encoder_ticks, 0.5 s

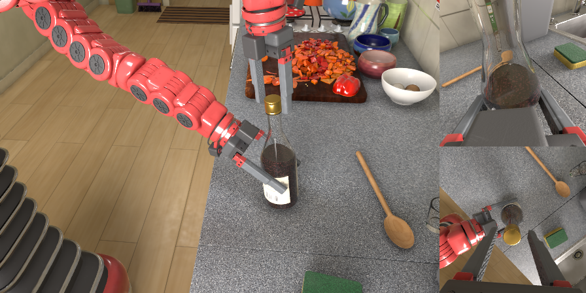R joints 7 33 -7 2 1 -33 142, 769 -119 253, 15 1 -99, 72 -69 10, 54. L joints -4 16 -13 8 -34 -7 13, 808 -122 83, 84 -30 -46, -37 -93 -8, 70. Torso joints 840. Camera 743 -733 616, -9 79 -61, 99 11 -1
2124,2418,1963,2076,2063,1676,3664,54,2006,2225,1899,2139,1660,1972,2199,70,840

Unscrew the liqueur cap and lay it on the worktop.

2107,2413,1974,2080,2061,1675,3657,21,2007,2226,1899,2136,1642,1976,2221,60,841
